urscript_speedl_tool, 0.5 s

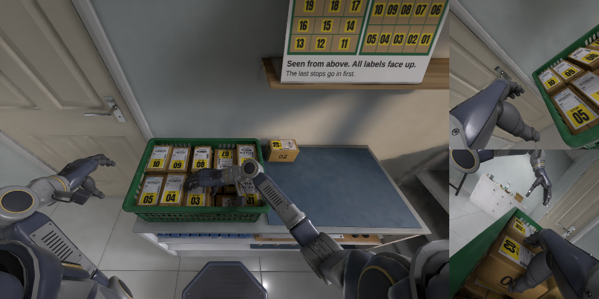R -100 615 299, -45 89 0, -89 -45 1, 91, tips 15 -8 124, 21 97 127, 4 100 125, -12 100 122, -28 99 105. L -382 472 272, 1 97 25, 1 25 -97, 90, tips 15 6 125, 21 -99 125, 4 -99 125, -13 -99 121, -28 -100 105. Base. Head 0 50. Camera 749, 0 77 64, 100 0 0

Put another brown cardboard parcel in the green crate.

speedl(in_tool([-0.013, -0.002, -0.084, 0.00, -0.03, 0.06]), a=5) # right
rq_move(20) # right
set_thumb([-0.002, 0.001, 0.002]) # right
set_index([0.000, 0.000, 0.000]) # right
set_middle([0.000, 0.000, 0.000]) # right
set_ring([0.000, 0.000, 0.000]) # right
set_little([0.000, 0.000, 0.000]) # right
speedl(in_tool([0.000, 0.000, 0.000, 0.00, 0.00, 0.00]), a=5) # left
rq_move(15) # left
set_thumb([0.000, 0.000, 0.000]) # left
set_index([0.000, 0.000, 0.000]) # left
set_middle([0.000, 0.000, 0.000]) # left
set_ring([0.000, 0.000, 0.000]) # left
set_little([0.000, 0.000, 0.000]) # left
set_base([0.000, 0.000, 0.000])
set_head([0.00, 0.00])
